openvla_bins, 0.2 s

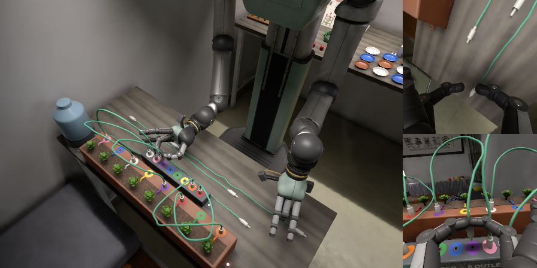R -140 71 918, -66 59 -46, -75 -51 42, 0, tips 0 -10 128, 23 103 128, 0 6 131, -23 103 128. L 238 232 810, -13 84 52, 27 -47 84, 18, tips 0 19 129, 23 -103 129, 0 -17 130, -23 -103 129. Base. Camera 855, 0 -64 -76

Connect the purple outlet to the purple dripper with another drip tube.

128 130 130 128 128 128 0 128 128 128 128 128 128 128 128 128 128 128 128 155 145 132 138 152 141 35 128 128 128 128 128 128 128 128 128 128 128 128 128 128 128
